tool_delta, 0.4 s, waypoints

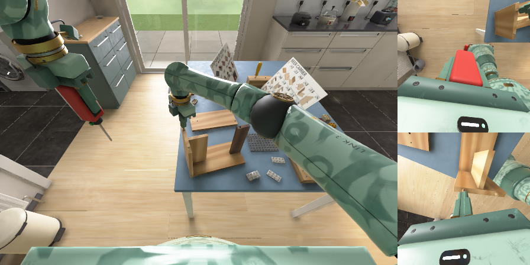R -63 445 416, -2 100 -1, 59 1 -81, 0. L -283 243 292, -2 100 1, 97 2 -23, 42. Base. Head 0 50. Camera 710, 0 77 64, 100 0 0

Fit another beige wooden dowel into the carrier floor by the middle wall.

R500500515500500500500 L500500499500500500490 B500500500
